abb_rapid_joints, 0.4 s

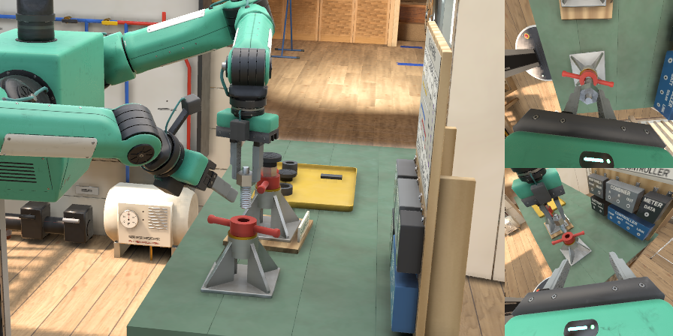R joints 34 105 -35 134 -50 33 -39, 446 -310 1134, 47 67 -58, 82 -57 0, 78. L joints 110 8 -99 99 -72 82 158, 486 -80 1093, 1 1 -100, 94 -34 0, 32. Torso joints 663. Camera 615 -1631 1559, -7 96 -28, 100 9 3
T_ROB_R: MoveAbsJ [33.9,104.8,-34.7,133.9,-49.7,32.7,-39.3], vmax, fine, tool0;
T_ROB_R: g_MoveTo 78.1;
T_ROB_L: MoveAbsJ [109.7,8.0,-99.3,98.8,-72.1,81.6,157.9], vmax, fine, tool0;
T_ROB_L: g_MoveTo 31.5;
Set_torso [663.4];

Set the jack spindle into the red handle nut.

T_ROB_R: MoveAbsJ [34.0,104.8,-34.8,133.9,-49.6,32.6,-39.4], vmax, fine, tool0;
T_ROB_L: MoveAbsJ [108.9,7.1,-99.9,98.4,-72.9,80.3,159.7], vmax, fine, tool0;
T_ROB_L: g_MoveTo 19.0;
